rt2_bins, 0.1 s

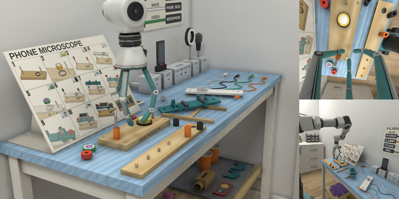R 508 40 73, -2 1 -100, -94 34 3, 33, tips 0 -23 199, 19 12 199, -19 11 199. Base. Camera -41 847 412, 50 -82 -28, -85 -52 -3

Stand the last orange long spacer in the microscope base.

0 114 118 130 128 128 128 207 128 128 128 128 128 128 128 128 128 128 128 128
